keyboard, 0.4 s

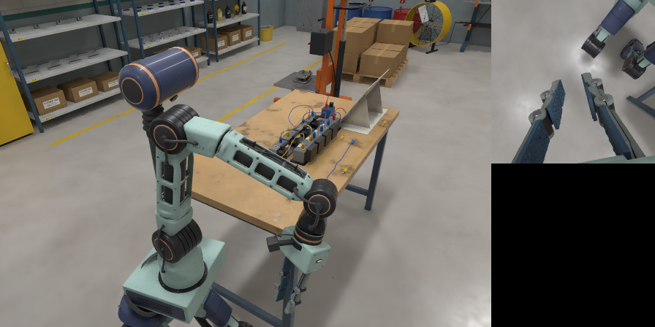R 81 721 542, -24 96 -14, -55 -1 83, 29. Base. Camera 944, -1 53 85, 100 2 0

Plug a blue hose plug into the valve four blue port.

B 121 -33 10.6
